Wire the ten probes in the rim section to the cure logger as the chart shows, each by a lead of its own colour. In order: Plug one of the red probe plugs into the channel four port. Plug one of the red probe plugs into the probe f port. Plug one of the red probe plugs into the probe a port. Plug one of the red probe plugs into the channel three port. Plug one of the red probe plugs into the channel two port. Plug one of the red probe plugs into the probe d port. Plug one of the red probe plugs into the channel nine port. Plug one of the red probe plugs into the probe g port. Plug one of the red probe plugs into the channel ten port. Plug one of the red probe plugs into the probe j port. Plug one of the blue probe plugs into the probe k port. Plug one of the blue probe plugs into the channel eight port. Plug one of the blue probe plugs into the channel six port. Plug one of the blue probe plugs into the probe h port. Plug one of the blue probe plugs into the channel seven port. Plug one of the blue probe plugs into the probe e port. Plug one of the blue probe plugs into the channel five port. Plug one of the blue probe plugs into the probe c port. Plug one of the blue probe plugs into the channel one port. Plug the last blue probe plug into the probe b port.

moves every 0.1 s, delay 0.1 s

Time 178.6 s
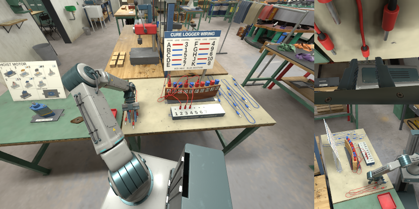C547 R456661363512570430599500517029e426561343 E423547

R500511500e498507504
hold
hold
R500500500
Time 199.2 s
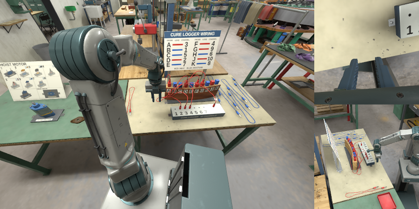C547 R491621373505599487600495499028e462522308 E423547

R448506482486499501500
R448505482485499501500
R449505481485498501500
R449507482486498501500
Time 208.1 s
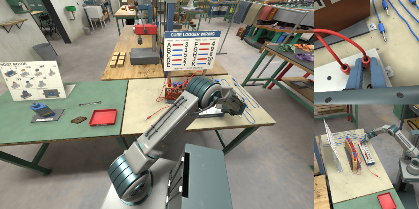C547 R611652396512569571599500483012e536562327 E423547

R499506500
R499502500
R499501500
hold
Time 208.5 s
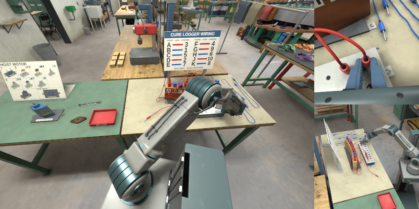C547 R610652395512570571599500483012e535562327 E423547

hold
R499501500499500501510
hold
hold
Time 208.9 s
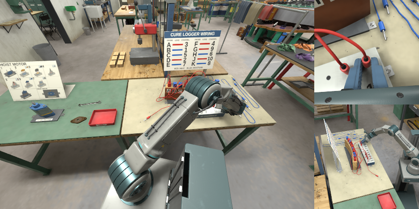C547 R610652395512571570599501483022e535562328 E423547

hold
R499495495
R497489486
R490482476498501501500
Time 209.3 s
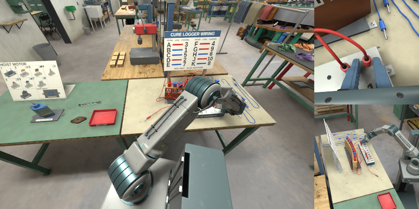C547 R610651394511571570599501483022e534560326 E423547

R479477470494502503500
R466477472490503505500
R454481479487504507500
R447487486485505508500
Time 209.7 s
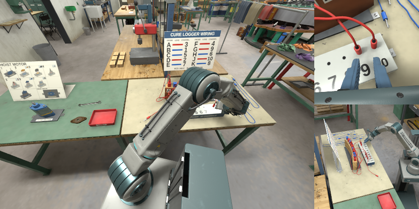C547 R599642382510578562598504479022e522546323 E423547

R444491492484505509500
R443493494484506509500
R442494495485506508500
R441494495485505508503
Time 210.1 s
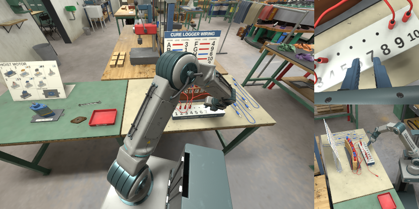C547 R576639379504590543595510469022e503536325 E423547

R442493495484505509500
R442493496484505509500
R441494496484505508500
R440494495484505508500
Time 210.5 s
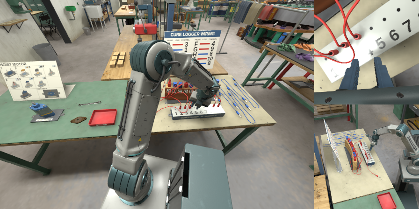C547 R552636376496597523591513460025e488532326 E423547

R441493495485506509500
R441493495485506509503
R441493495484506509500
R440493496484505509500e475501504
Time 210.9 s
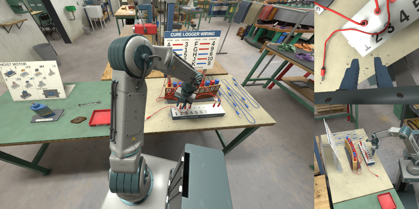C547 R527633374485599502585514449028e477530325 E423547

R441493496484505509500e477502504
R441494496484505509500
R441493496484506509500
R440495496484506509500
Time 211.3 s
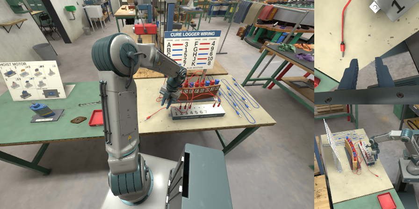C547 R503630372472594482579511440028e468531326 E423547

R440500496485506509500
R450513500485505508500
R465530504485505508500
R483543509485505508500
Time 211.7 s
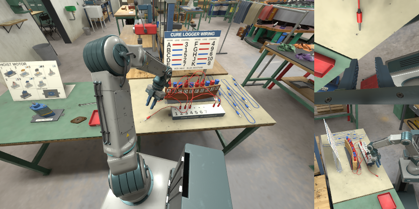C547 R480633372460584464573506432028e463537335 E423547

R499546510487506508500
R507540509490505507500
R508531506494503505500
R504520504497501502500
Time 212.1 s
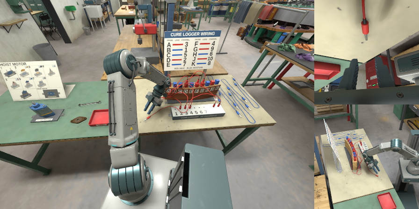C547 R480650375449572454568500426028e467553351 E423547

hold
hold
hold
R501507500
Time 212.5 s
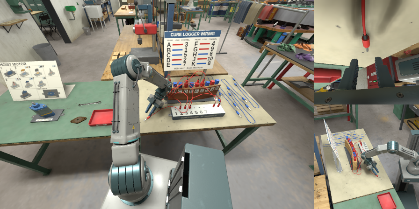C547 R480654376448571453567500426028e467555353 E423547

R502515500
R501519499500500501500
R500518499
R500514500
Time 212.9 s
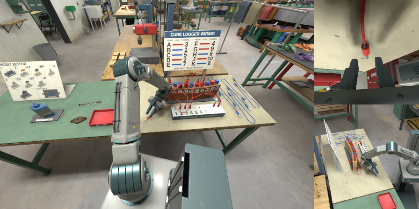C547 R481660376447571453567500426028e468559356 E423547

R500511500
R500506500
hold
hold
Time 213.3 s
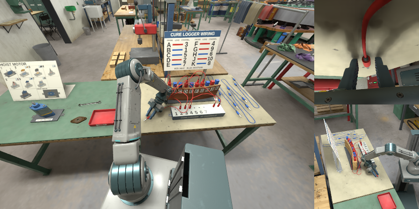C547 R481664376447571453567500426028e469561357 E423547

R500500500500500500472
hold
hold
hold
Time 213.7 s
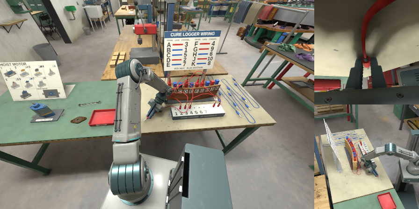C547 R481664376447571453567500426012e469561357 E423547

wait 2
R499488499501499499500
R498475498502499498500
R497461497506498497500
R497453497509496495500
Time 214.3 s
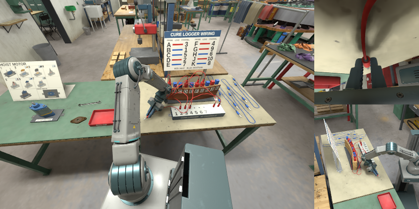C547 R480657375449573454568501427012e466553351 E423547

R499448497511495494500
R502447499512495493500
R513450504513495493500
R525455509513495493500
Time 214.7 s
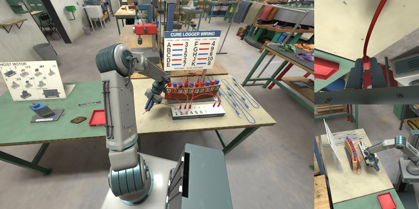C547 R481635375459584465573507432012e464536333 E423547

R539466514513495493500
R548476518513495493500
R552484521513495493500e511499501
R553487522514495492500
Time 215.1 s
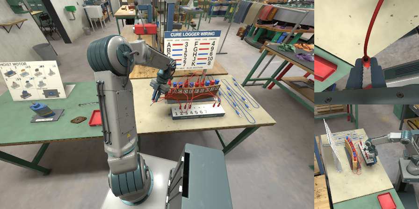C547 R498622381470593479579512439012e468532328 E423547

R553488522514495492500
R554487521514495492500
R555488521514495492500
R554488521514495492500
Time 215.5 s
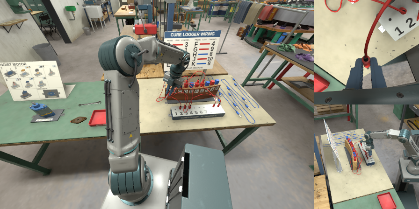C547 R520617390482598497584514448012e475533330 E423547

R554488522514495492500
R554487522514496492500
R554488522515496492500
R554488522515495492500
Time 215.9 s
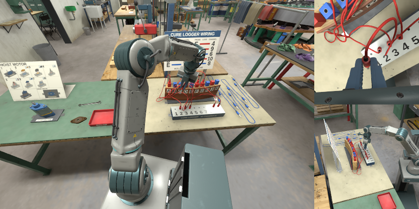C547 R543611399493599515589513457012e485536333 E423547

R554487522515495492500
R553488522514495492500
R553488522514495492500
R554488522515495493500
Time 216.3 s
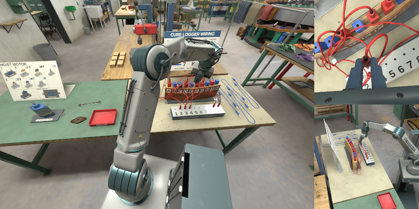C547 R566606408502594535594511467012e497541335 E423547

R554487522515495493500
R554488522515496492500
R552492525515496492500
R549499528514495493500
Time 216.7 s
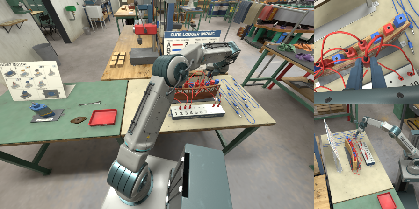C547 R589601417508584553597506475012e514550336 E423547

R538512531513495493500
R525522533512496494500
R511524527509498496500
R503521519506499498500
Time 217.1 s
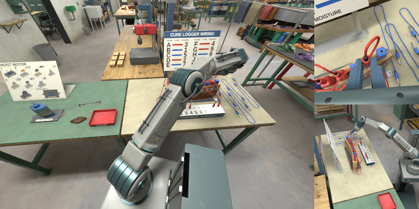C547 R603606430511573567598501483012e525564339 E423547

R499512510
hold
hold
hold
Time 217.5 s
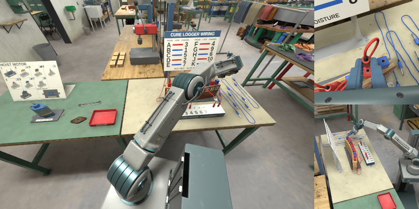C547 R603610433512571570599500483012e526565340 E423547

hold
hold
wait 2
R499505500
R498509499
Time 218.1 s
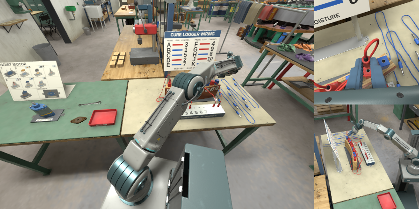C547 R603611434512571570599500483012e526565340 E423547

R498510499501500500500e497499502
R499508499
R500510499
R500512500
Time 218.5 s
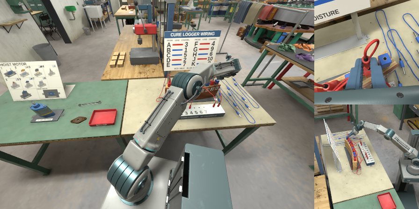C547 R602614433512570571599501483012e525565340 E423547

R499517500
R499518501
R499521501
R499522500
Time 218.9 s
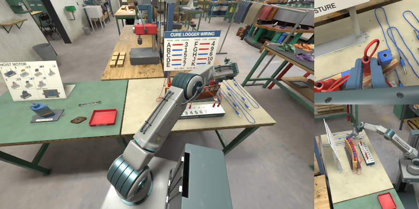C547 R603619434513569571599500483012e525565341 E423547

R499521501
R499513500
R499508500
R499503500
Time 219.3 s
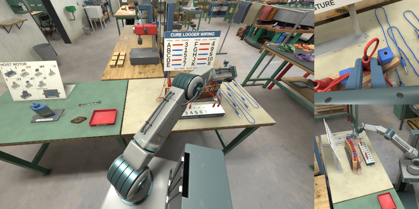C547 R603621434513568572599500483012e526566341 E423547

hold
R499502500
hold
hold
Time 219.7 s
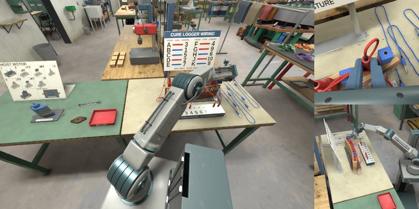C547 R603621433512569571599500483012e525566341 E423547

R499502500499500501510
R499501500499500501506
R499503500
R499504501
R500504504
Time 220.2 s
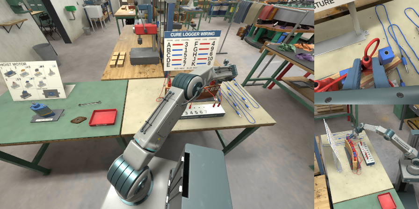C547 R603622433512570571599501483018e526567341 E423547

R501503508
R502501510
R503500511
R502498509
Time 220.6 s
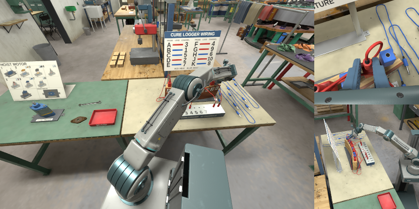C547 R603622436511570570599501483018e527570343 E423547

R501496505
hold
hold
hold
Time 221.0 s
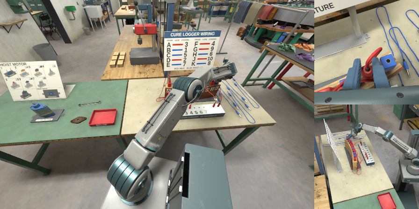C547 R603621438512570570599501483018e527571343 E423547

hold
R500499500
R500499500500500500482
hold
hold
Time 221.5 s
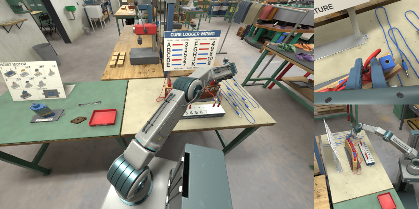C547 R603621438512570570599501483012e527571343 E423547

hold
R499502500
R499506500
R499510500
R499513500
R499514500
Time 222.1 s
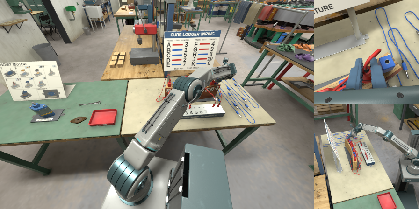C547 R604622438512569571599500483012e527571343 E423547

hold
R499509500
R499503500
R499500500
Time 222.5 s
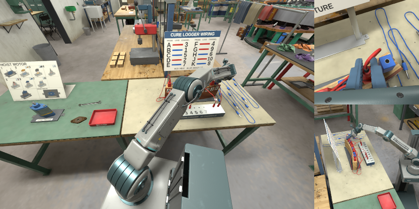C547 R604622438512569571599500483012e527571343 E423547

hold
hold
R498499500500500500510
hold
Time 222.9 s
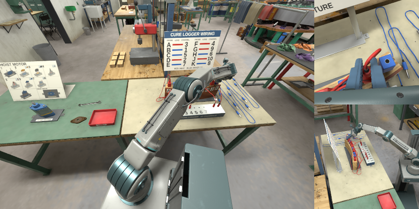C547 R603622437512570570599500483012e527571343 E423547

R499500500
hold
R501500498
R499495489
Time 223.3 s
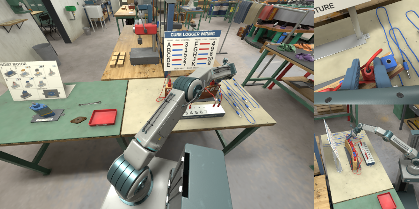C547 R603622437512570570599501483022e527571343 E423547

R496490478499500500500
R493485466497500500500
R488483459495500501500
R480482456493500502500e474460484
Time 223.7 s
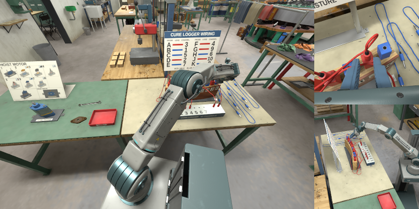C547 R600616425512572568598500483022e522557337 E423547

R471483457491500502500
R462486463490500502500
R457489468490500502500
R453491473491500502500
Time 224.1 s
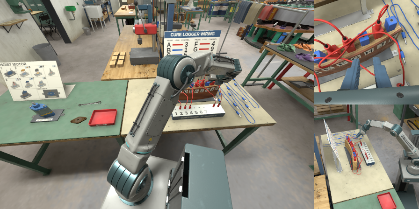C547 R586610408510580559598501482022e507541330 E423547

R450493476491500502500
R448494478490500502500
R449494478490500502503
R449493478490501502500
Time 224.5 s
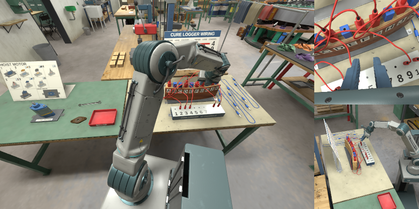C547 R565608398508587548598501482024e492530322 E423547

R449493478490501502500
R448493478490500502500
R449494478490500502500
R449493478490500502500
